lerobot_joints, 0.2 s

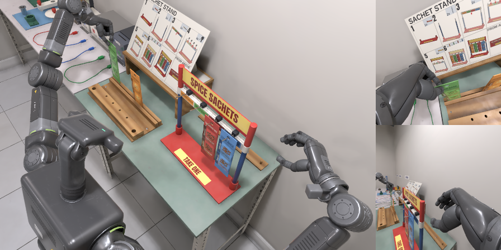R joints 125 62 -60 58 137 -81 -7, 539 -359 394, 8 78 -61, 75 36 56, 36, tips 15 21 124, 21 72 125, 4 72 125, -12 73 122, -27 75 109. L joints 135 55 -75 37 90 -94 -6, 581 539 266, 1 -26 -96, -100 -6 1, 0, tips 15 -40 124, 17 -53 125, 6 -44 66, -10 -41 59, -21 -40 53. Torso joints 129. Base. Camera 13 -479 1003, 49 44 -75, 71 -70 5
{"right_j1.pos": 124.9, "right_j2.pos": 61.6, "right_j3.pos": -60.4, "right_j4.pos": 58.1, "right_j5.pos": 137.5, "right_j6.pos": -81.0, "right_j7.pos": -7.2, "right_grip.pos": 37, "right_thumb_x.pos": 14.9, "right_thumb_y.pos": 21.3, "right_thumb_z.pos": 124.1, "right_index_x.pos": 20.7, "right_index_y.pos": 71.9, "right_index_z.pos": 125.3, "right_middle_x.pos": 3.6, "right_middle_y.pos": 71.8, "right_middle_z.pos": 125.0, "right_ring_x.pos": -12.2, "right_ring_y.pos": 72.6, "right_ring_z.pos": 121.8, "right_little_x.pos": -27.4, "right_little_y.pos": 74.7, "right_little_z.pos": 109.3, "left_j1.pos": 134.7, "left_j2.pos": 55.4, "left_j3.pos": -75.2, "left_j4.pos": 37.0, "left_j5.pos": 90.4, "left_j6.pos": -94.4, "left_j7.pos": -6.5, "left_grip.pos": 0, "left_thumb_x.pos": 15.3, "left_thumb_y.pos": -39.8, "left_thumb_z.pos": 124.2, "left_index_x.pos": 16.9, "left_index_y.pos": -52.6, "left_index_z.pos": 125.3, "left_middle_x.pos": 6.2, "left_middle_y.pos": -43.5, "left_middle_z.pos": 65.9, "left_ring_x.pos": -9.8, "left_ring_y.pos": -40.9, "left_ring_z.pos": 59.3, "left_little_x.pos": -21.4, "left_little_y.pos": -40.3, "left_little_z.pos": 53.4, "t1.pos": 128.9, "forward.pos": 0.0, "left.pos": 0.0, "turn_left.pos": 0.0}

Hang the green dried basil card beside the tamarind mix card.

{"right_j1.pos": 125.0, "right_j2.pos": 61.6, "right_j3.pos": -60.4, "right_j4.pos": 58.1, "right_j5.pos": 137.4, "right_j6.pos": -81.0, "right_j7.pos": -7.1, "right_grip.pos": 37, "right_thumb_x.pos": 15.0, "right_thumb_y.pos": 21.4, "right_thumb_z.pos": 124.1, "right_index_x.pos": 20.7, "right_index_y.pos": 71.8, "right_index_z.pos": 125.3, "right_middle_x.pos": 3.7, "right_middle_y.pos": 71.6, "right_middle_z.pos": 125.2, "right_ring_x.pos": -12.1, "right_ring_y.pos": 71.9, "right_ring_z.pos": 121.7, "right_little_x.pos": -27.0, "right_little_y.pos": 74.2, "right_little_z.pos": 109.0, "left_j1.pos": 135.0, "left_j2.pos": 58.1, "left_j3.pos": -73.2, "left_j4.pos": 53.8, "left_j5.pos": 91.1, "left_j6.pos": -97.9, "left_j7.pos": 6.9, "left_grip.pos": 0, "left_thumb_x.pos": 16.1, "left_thumb_y.pos": -45.5, "left_thumb_z.pos": 122.2, "left_index_x.pos": 17.4, "left_index_y.pos": -46.8, "left_index_z.pos": 123.6, "left_middle_x.pos": 6.2, "left_middle_y.pos": -44.6, "left_middle_z.pos": 65.2, "left_ring_x.pos": -9.8, "left_ring_y.pos": -41.5, "left_ring_z.pos": 58.7, "left_little_x.pos": -21.2, "left_little_y.pos": -40.8, "left_little_z.pos": 52.9, "t1.pos": 128.7, "forward.pos": -0.1, "left.pos": 0.1, "turn_left.pos": 0.0}
